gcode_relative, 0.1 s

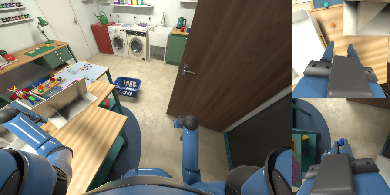R 432 -227 967, 41 0 -91, 0 -100 0, 19. L 411 725 1011, 26 28 -92, 75 -67 0, 46. Base. Head 0 49. Camera 109 0 1630, 66 0 -75, 0 -100 0

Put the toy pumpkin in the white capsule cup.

T1 G91 G1 X0.0 Y0.0 Z0.0 A0.0 B0.0 C0.0 S16.8
T2 G91 G1 X-3.4 Y8.0 Z0.4 A0.3 B-0.1 C0.2 S45.9
